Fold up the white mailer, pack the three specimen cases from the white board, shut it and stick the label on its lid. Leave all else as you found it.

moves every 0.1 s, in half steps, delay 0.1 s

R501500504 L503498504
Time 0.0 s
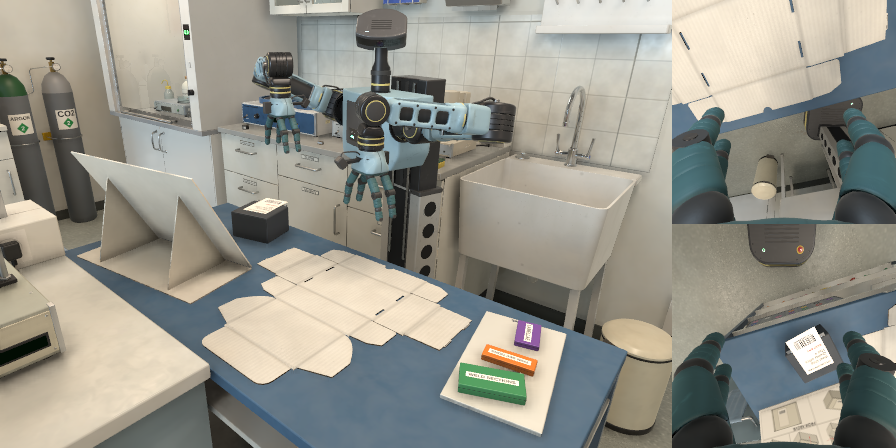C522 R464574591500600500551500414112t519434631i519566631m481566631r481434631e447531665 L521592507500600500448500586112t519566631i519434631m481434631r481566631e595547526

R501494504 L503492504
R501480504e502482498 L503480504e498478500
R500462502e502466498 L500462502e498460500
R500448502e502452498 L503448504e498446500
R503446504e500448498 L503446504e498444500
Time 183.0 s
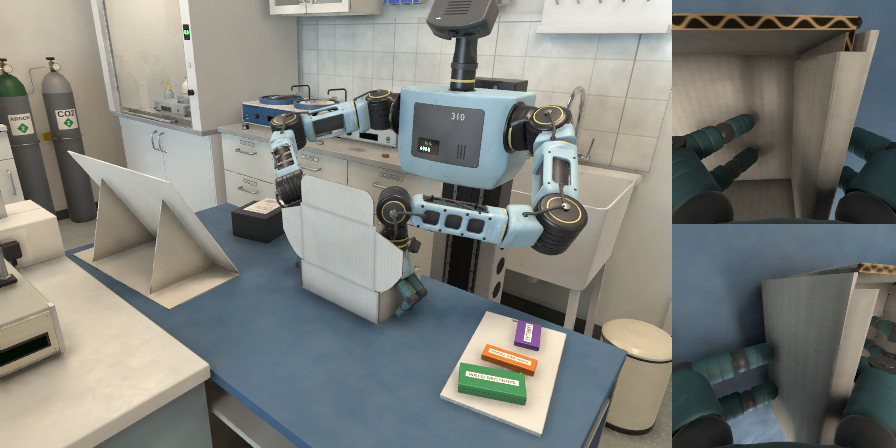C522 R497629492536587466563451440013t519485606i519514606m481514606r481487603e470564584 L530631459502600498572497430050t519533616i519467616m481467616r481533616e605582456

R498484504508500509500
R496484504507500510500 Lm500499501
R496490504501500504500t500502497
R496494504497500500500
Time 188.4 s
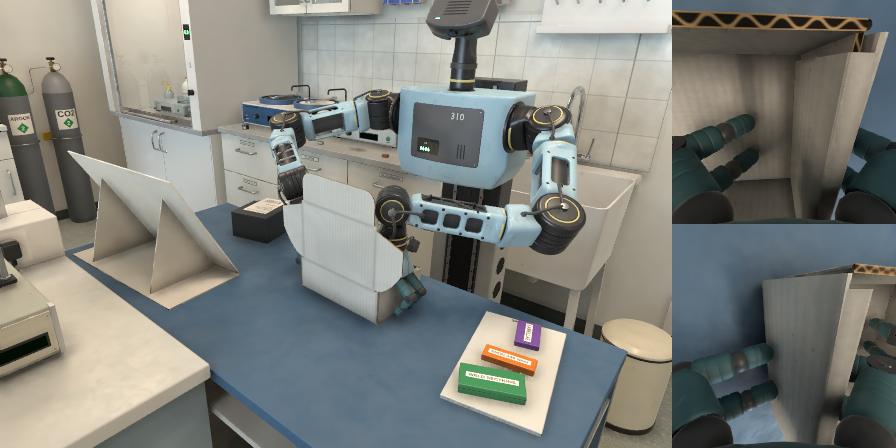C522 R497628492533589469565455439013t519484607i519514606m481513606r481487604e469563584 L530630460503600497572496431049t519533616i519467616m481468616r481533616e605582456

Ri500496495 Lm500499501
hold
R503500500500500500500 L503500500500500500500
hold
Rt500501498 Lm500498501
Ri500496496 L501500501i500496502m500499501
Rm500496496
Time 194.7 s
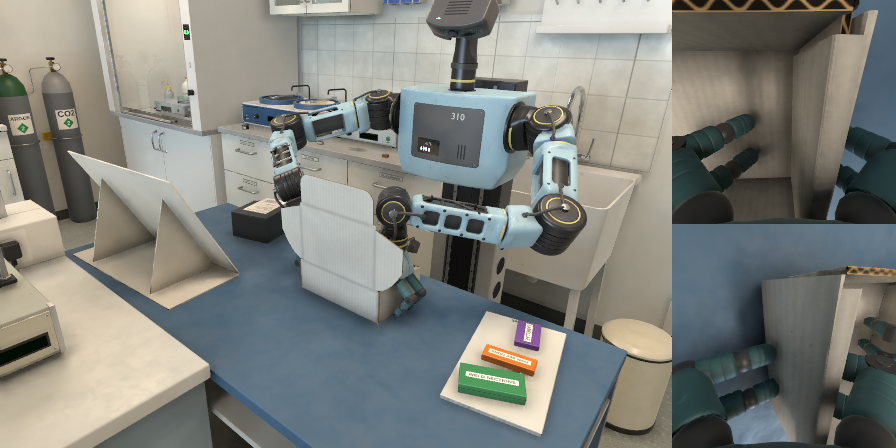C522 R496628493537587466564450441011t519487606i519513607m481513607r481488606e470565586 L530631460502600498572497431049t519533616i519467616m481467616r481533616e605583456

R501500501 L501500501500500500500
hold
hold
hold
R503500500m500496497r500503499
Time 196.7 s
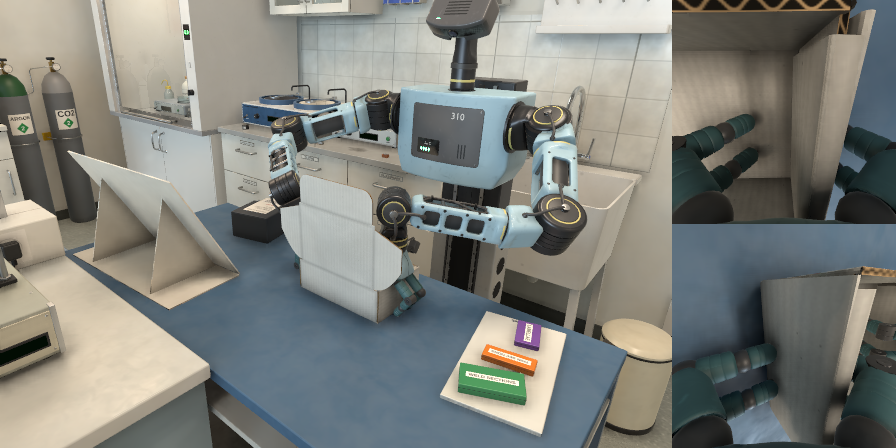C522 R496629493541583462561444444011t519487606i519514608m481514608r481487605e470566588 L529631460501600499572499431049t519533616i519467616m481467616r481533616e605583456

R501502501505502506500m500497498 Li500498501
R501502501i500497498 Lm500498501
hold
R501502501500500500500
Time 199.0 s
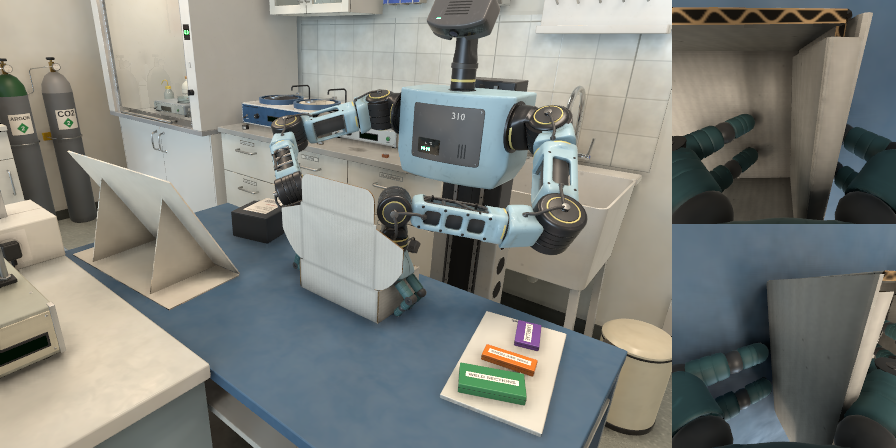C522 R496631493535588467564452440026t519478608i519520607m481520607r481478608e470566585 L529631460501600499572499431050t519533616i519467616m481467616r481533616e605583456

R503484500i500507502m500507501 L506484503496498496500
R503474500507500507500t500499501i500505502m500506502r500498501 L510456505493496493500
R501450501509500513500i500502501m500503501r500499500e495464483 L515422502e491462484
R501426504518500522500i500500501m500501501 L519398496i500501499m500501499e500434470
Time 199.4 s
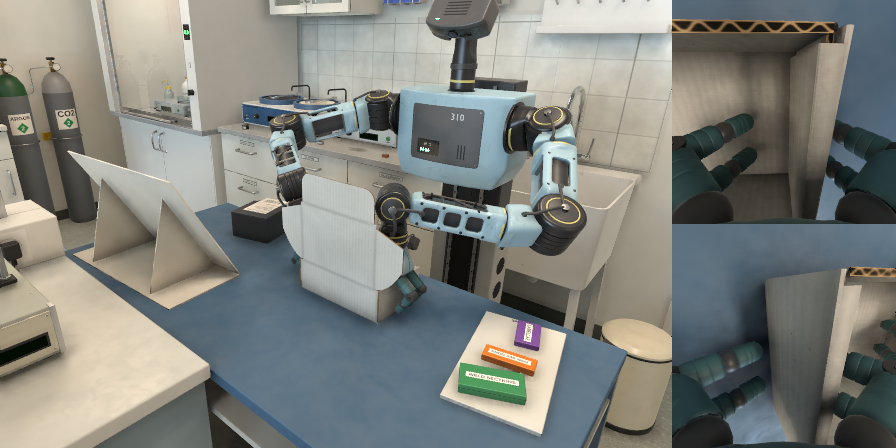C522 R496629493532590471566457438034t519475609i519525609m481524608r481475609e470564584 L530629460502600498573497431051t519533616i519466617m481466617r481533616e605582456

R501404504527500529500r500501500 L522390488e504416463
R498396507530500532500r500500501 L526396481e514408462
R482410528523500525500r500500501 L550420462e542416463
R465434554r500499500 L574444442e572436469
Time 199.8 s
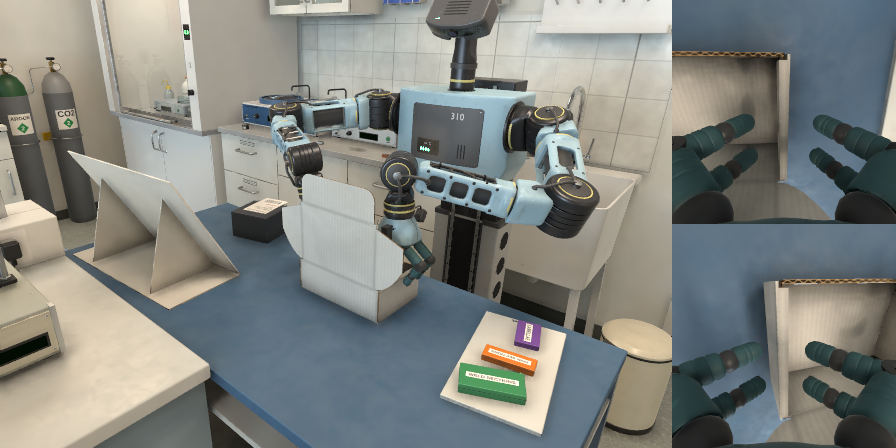C522 R495614494517597484571476434034t519475610i519525610m481525609r481475610e469555578 L533611458504600496573494432050t519533616i519467616m481467616r481533616e606571450

R450452576504500504500r500500499 L595464426501494499500e596458477
R444462587 L599472416500486500500t500506506i500493507m500493507r500507507e598470485
R441466590500500497500 L590480409500462500500t500512515i500489515m500489515r500511515
R442470587499500496500 L574484404499440501500
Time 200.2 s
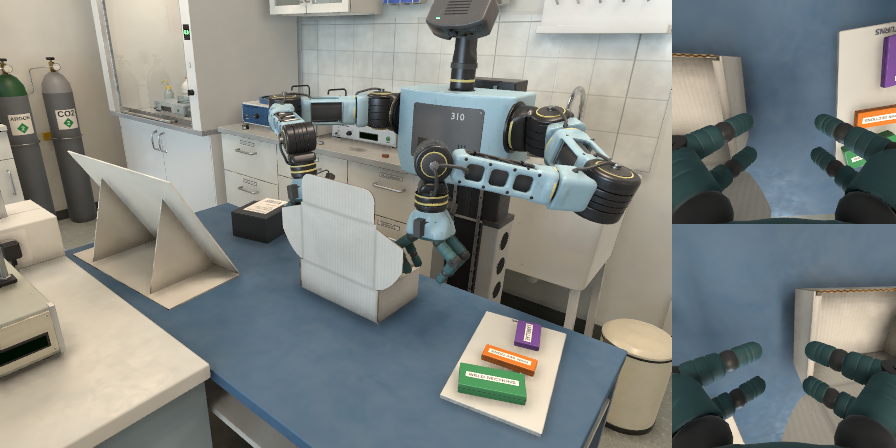C522 R487606505513598486572481433034t519475610i519525610m481525609r481475609e468550586 L547605446504600496576495435057t519536620i519463620m481463620r481537620e619563446

R449476574 L555490406499420501500
R461480558 L537494414499410501500
R477488537 L526496422499404501500
L520498427498402504500
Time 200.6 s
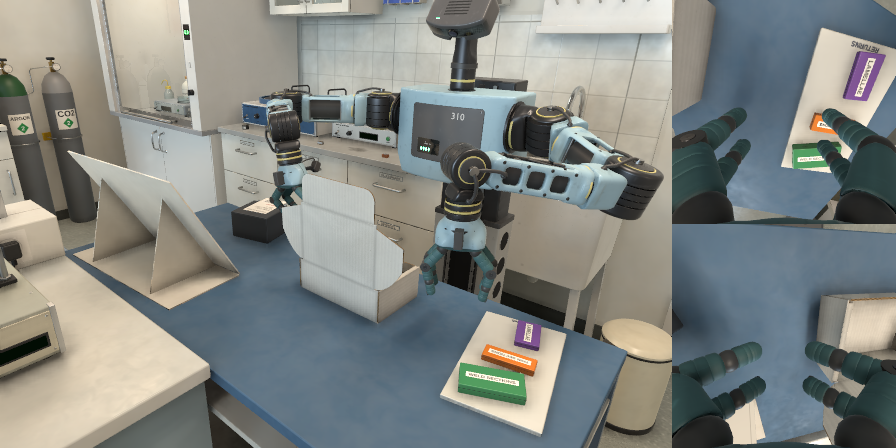C522 R480602516515598486572479433034t519475610i519525610m481525609r481475609e468549600 L556603432504600498596495472073t519545631i519456631m481456631r481544631e628561446

R497498508 L517500430498402504500
L515500428497404503500
L515500428497404503500e487496498
L514498430497404503500e487492498
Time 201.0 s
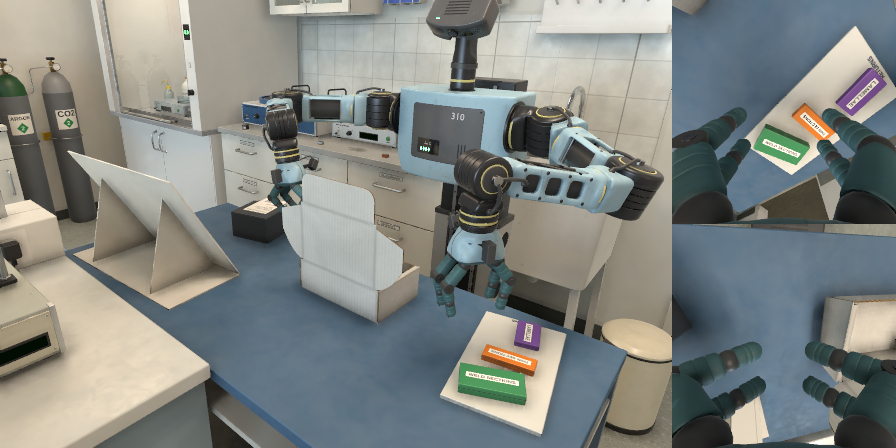C522 R479602518515598486572479433034t519475610i519525610m481525609r481475609e468549602 L558603420503600500597497525073t519545631i519456631m481456631r481544631e628561446

L515498431497402503500
L515498431497402503500
L515498431497404503500
L514498433497406503500
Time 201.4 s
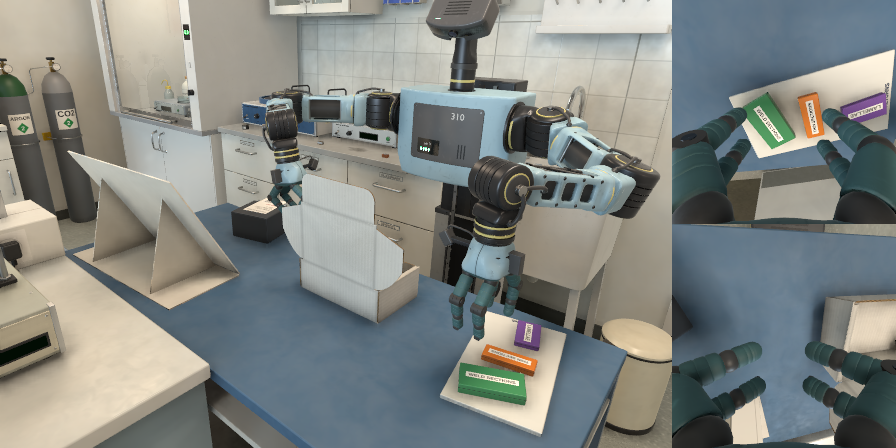C522 R479602518515598486572479433034t519475610i519525610m481525609r481475609e468549602 L560603408502600500570498571073t519545631i519456631m481456631r481544631e626560445

L512498442497420503500
L509498456497438503500
L507498475497462503500
L503498489499480501500
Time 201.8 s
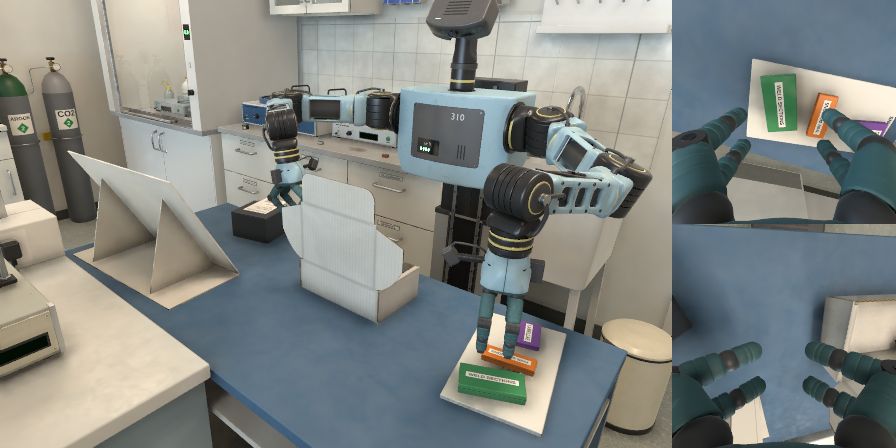C522 R479602518515598486572479433034t519475610i519525610m481525609r481475609e468549602 L562603399501600500534499594073t519545631i519456631m481456631r481544631e622560445

hold
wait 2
L501500501
hold
hold
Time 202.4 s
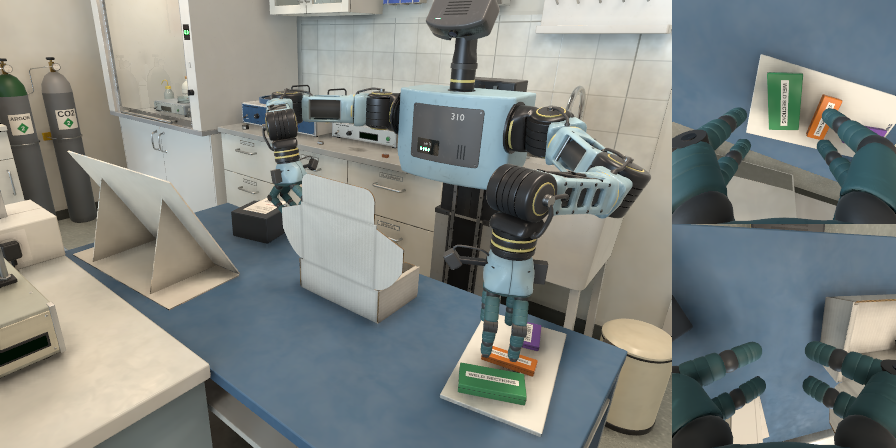C522 R479602518515598486572479433034t519475610i519525610m481525609r481475609e468549602 L562603398500600500529500596073t519545631i519456631m481456631r481544631e622560445

hold
R503498503
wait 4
Lt500503501i500496501m500496501r500504501
Lt500510501i500489501m500489501r500511501
Lt500516501i500483501m500483501r500517501
Lt500517499i500482499m500482499r500518499
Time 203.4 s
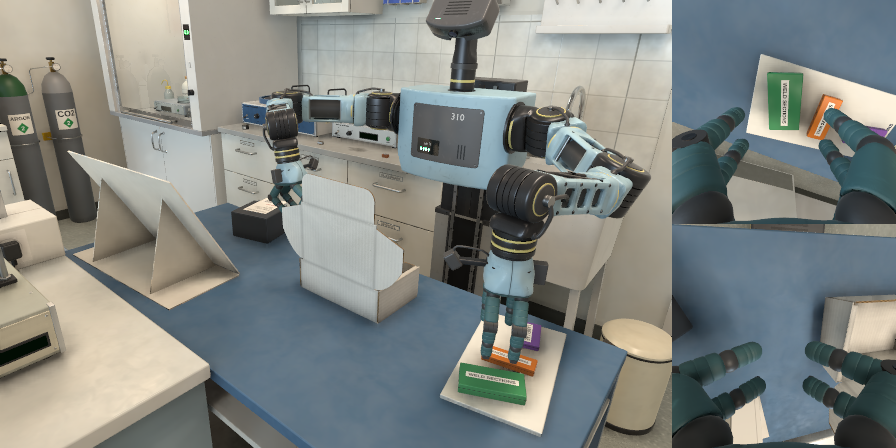C522 R479602518515598486572479433034t519475610i519525610m481525609r481475609e468549602 L562603398500600500529500596081t518549632i519452632m481452632r481548632e622560445

hold
hold
Lt500502500
hold
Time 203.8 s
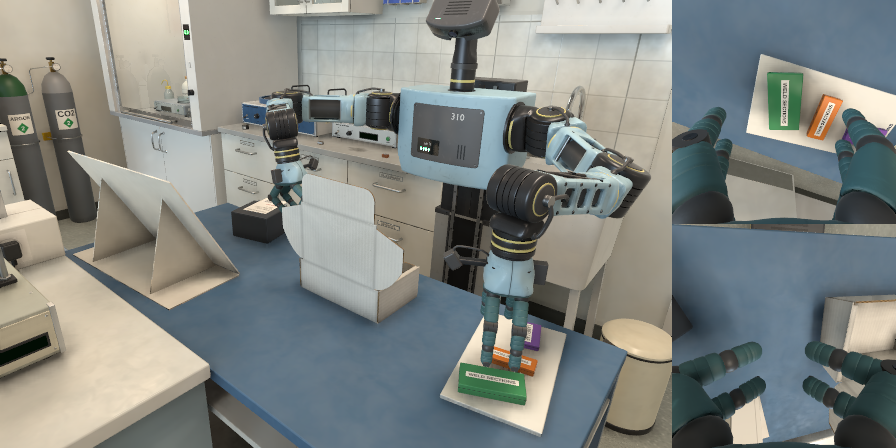C522 R479602518515598486572479433034t519475610i519525610m481525609r481475609e468549602 L562603398500600500529500596112t518565631i519435631m481436631r481565631e622560445

Rm500500501r500500501
Rt500495506i500505506m500505507r500495507
Rt500483517i500518517m500518518r500482518
Rt500470520i500532520m500532520r500468520
Rt500468514i500531515m500531515r500469515
Ri500525506m500525506r500475506
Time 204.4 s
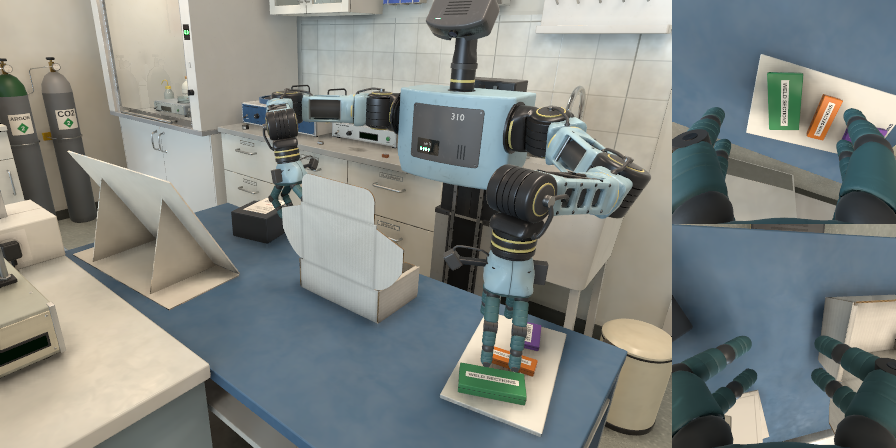C522 R479602518515598486572479433068t519457626i519541625m481541626r481459625e468549602 L562603398500600500529500596112t518566631i519434631m481434631r481566631e622560445

Rt500489500m500513501
hold
hold
L501506501t500494500i500506500m500506500r500494500
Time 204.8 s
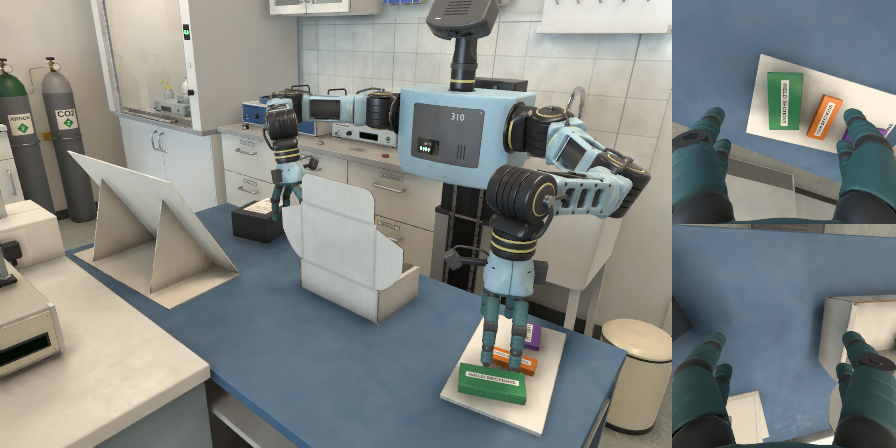C522 R479602518515598486572479433112t518434631i519566631m481566631r481434631e468549602 L562603398500600500529500596112t518566631i519434631m481434631r481566631e622560445

L501516501t500488500i500512500m500512500r500488500
L501530501t500489500i500512500m500512500r500488500
L501538501t500489500i500511500m500511500r500489500
L501544501t500489500i500511500m500511500r500489500
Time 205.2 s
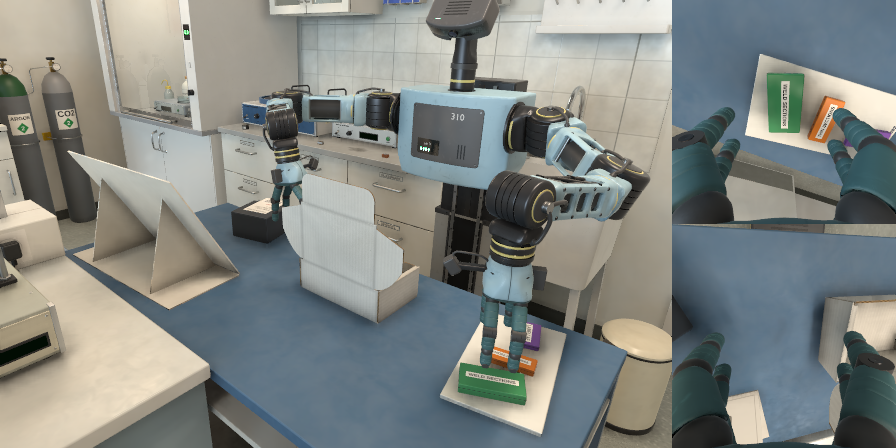C522 R479602518515598486572479433112t518434631i519566631m481566631r481434631e468549602 L562606398500600500529500596093t518554631i519446631m481446631r481554631e622560445

L503548500t500499500i500503500m500503500r500497500
L503548500t500495500i500509500m500509500r500491500
L501548501i500504500m500504500r500496500
L501548501t500497500
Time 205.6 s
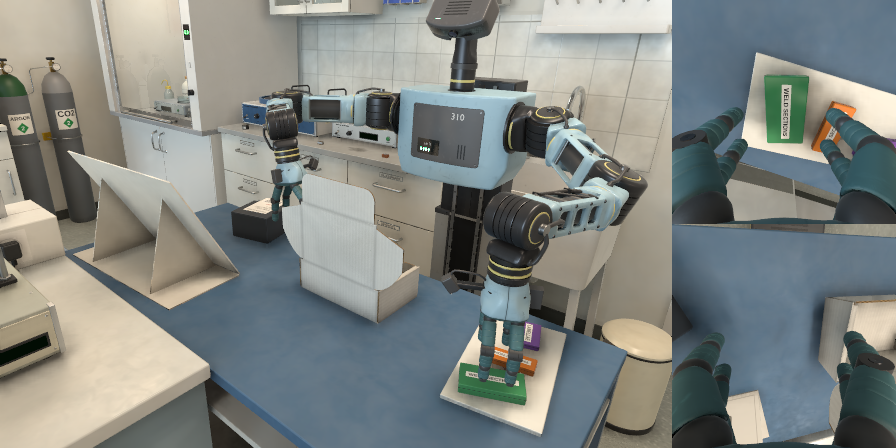C522 R479602518515598486572479433112t518434631i519566631m481566631r481434631e468549602 L562614398500600500529500596077t518547632i519454631m481454631r481546631e622563446

L501548501t500499500i500503500m500503500r500497500
L503548503t500495500i500510500m500510500r500490500
L503546503t500498500i500503500m500503500r500497500e494510503
L503538503t500500499i500498500m500498500r500502500
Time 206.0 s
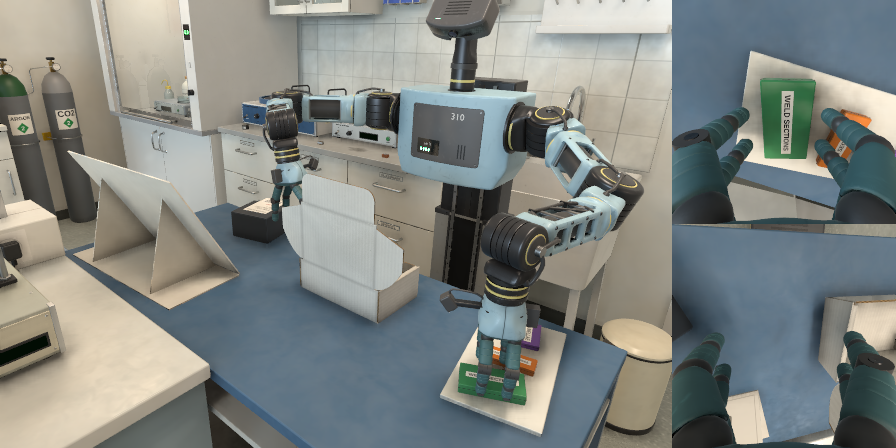C522 R479602518515598486572479433112t518434631i519566631m481566631r481434631e468549602 L562621398500600500529500596070t519544632i519458631m481458631r481542631e621566447

L501526501
Lt500501500
hold
hold
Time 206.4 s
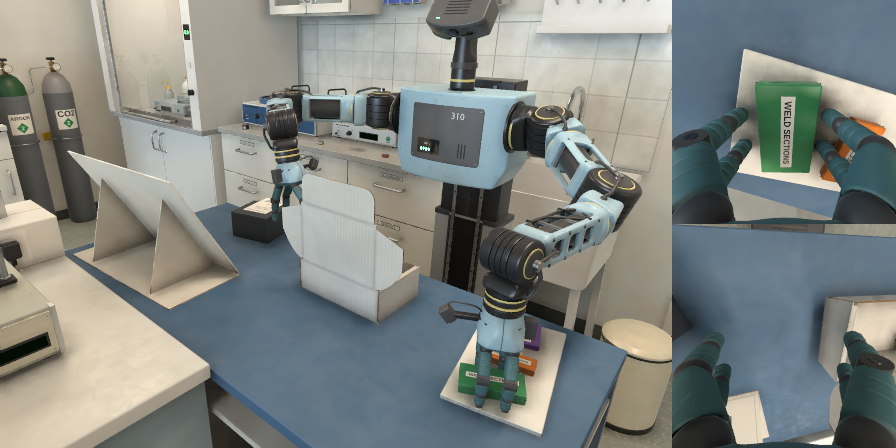C522 R479602518515598486572479433112t518434631i519566631m481566631r481434631e468549602 L562626398500600500529500596071t519544631i519457632m481457631r481543632e621567447

Lt500494500i500505500m500505500r500495500
Lt500488500i500511500m500511500r500489500
Lt500488500m500511500r500489500
Lt500489500i500511500m500512500r500489500
Lt500498499i500503499m500503499r500497499
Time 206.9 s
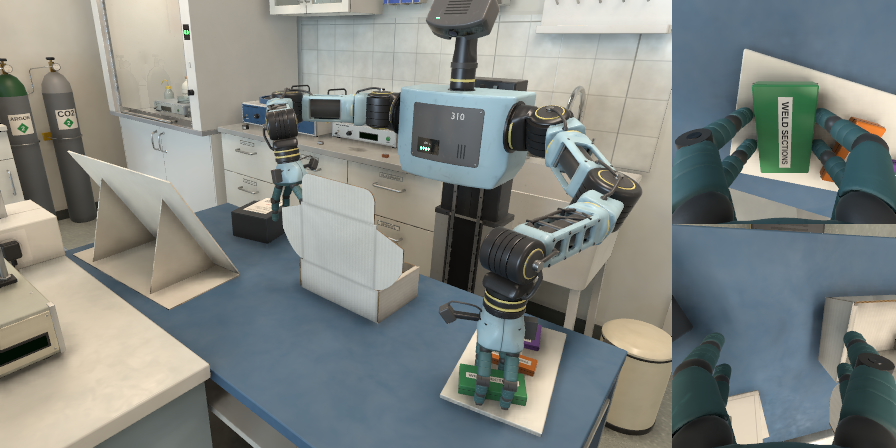C522 R479602518515598486572479433112t518434631i519566631m481566631r481434631e468549602 L562626398500600500529500596058t519536631i519462632m481463632r481537632e621567447

Lt500495498i500509498m500509498r500492498
Lt500491498i500516497m500516497r500485497
Lt500490498i500517497m500517497r500484497
Li500516497
hold
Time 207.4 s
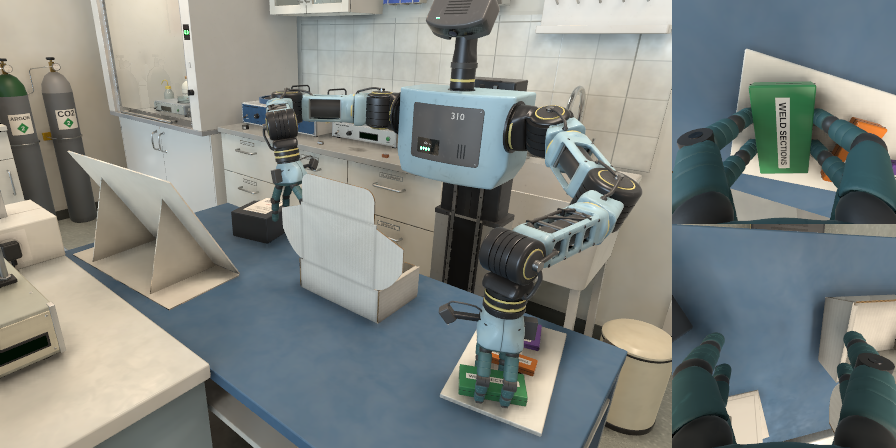C522 R479602518515598486572479433112t518434631i519566631m481566631r481434631e468549602 L562626398500600500529500596050t519532630i519466631m481467631r481533631e621567447

hold
Rt500512500i500488500m500488500r500512500 L500472503
L500444506500506500500
Rt500511499i500490499m500489499r500510499 L498420524500528500500
Rt500511500i500490499m500490499r500509499 L494414544500556500500
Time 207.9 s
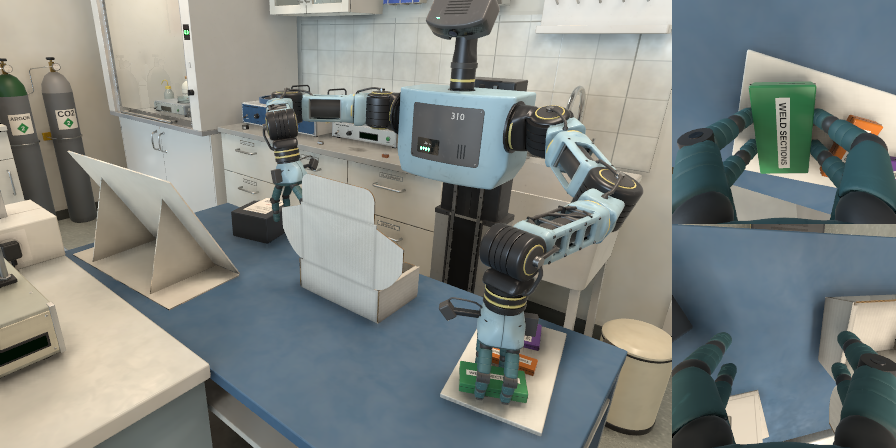C522 R479602518515598486572479433098t518444631i519558632m481557632r481442632e468549602 L562623398500600500529500596050t519532630i519466631m481467631r481533631e621566447

Rt500512500i500489499m500489499r500510499 L492430562500580500500
Rt500513500i500488500m500488500r500511500 L490450572500592500500
Rt500512500i500488500m500488500r500512500 L489468576501598499500
Rt500512500i500488500m500487500r500512500 L489480579501602499500
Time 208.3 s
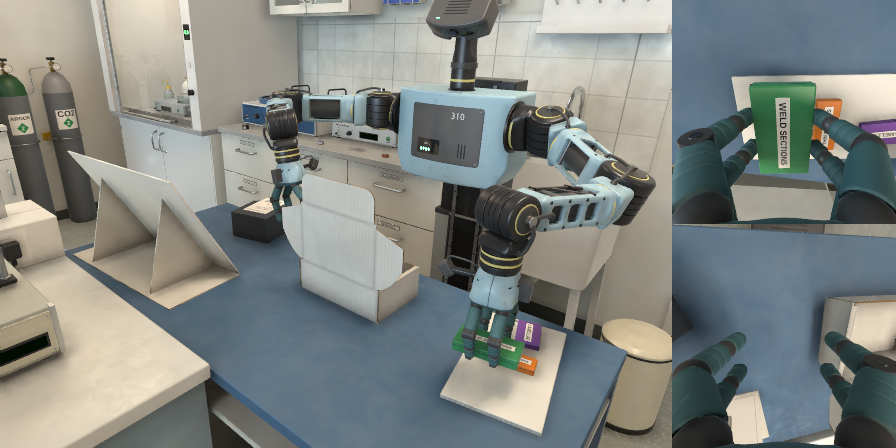C522 R479602518515598486572479433072t519458631i519546631m481545631r481453631e468549602 L560612405500600499561501579050t519532630i519466631m481467631r481533631e626563446

Rt500512500i500488500m500488500r500512500 L487484577501602499500e516492499
Rt500505500i500488500m500488500r500512500 L489486579501602499500
Rt500505500i500494500m500495500r500511500 L489484579501602499500
Rt500504500i500495500m500495500r500505500 L489486579501604499500
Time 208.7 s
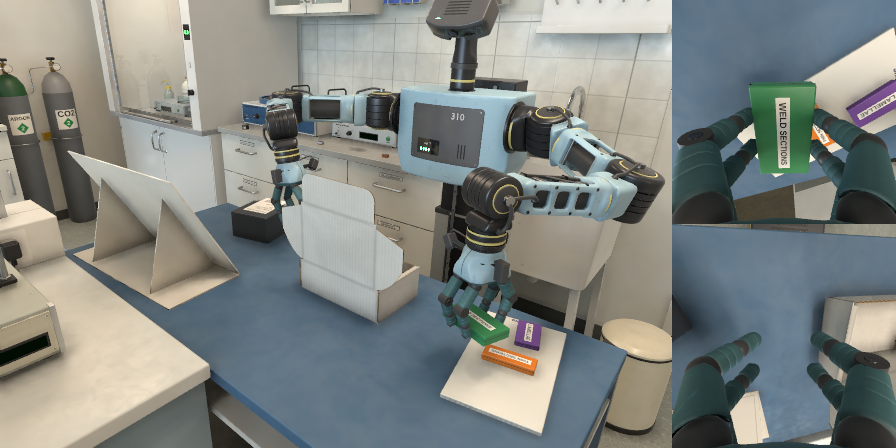C522 R479602518515598486572479433045t519471631i519532631m481531631r481467631e468549602 L558609417500600499593500536050t519532630i519466631m481467631r481533631e629562446

Rt500501500i500499500m500499500r500501500 L489486579503604500500
Rt500505499i500491498m500491498r500507498 L484486580503602500500
Rt500501500i500497500m500498500r500502500 L477486587501602499500
Rt500504499i500494499m500494499r500507499 L464486596501598499500
